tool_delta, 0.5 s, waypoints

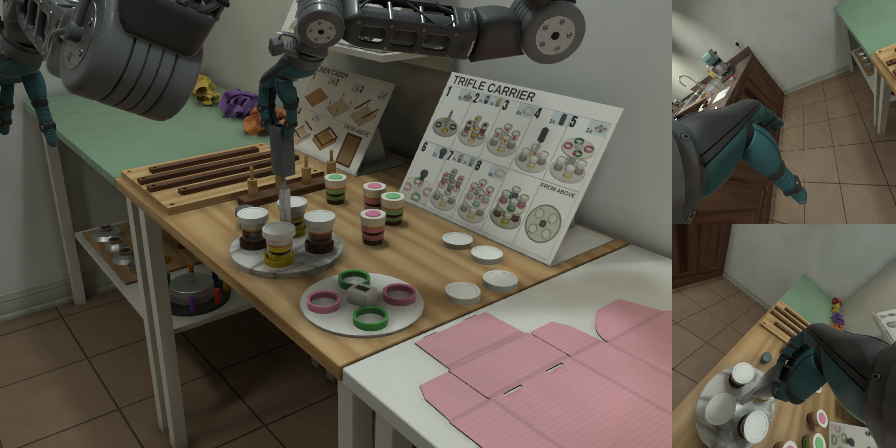R -99 312 1128, 0 100 0, -60 0 80, 30, tips 15 23 124, 24 68 125, 6 68 125, -10 43 55. L -462 269 960, 0 100 0, 87 0 -50, 96, tips 15 12 123, 21 -106 124, 4 -106 125, -13 -107 122. Base. Camera 551, 0 40 92, 100 1 0

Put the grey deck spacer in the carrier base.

R502499577501501499485t503528491i498484495m500488495r500500500 B500500500
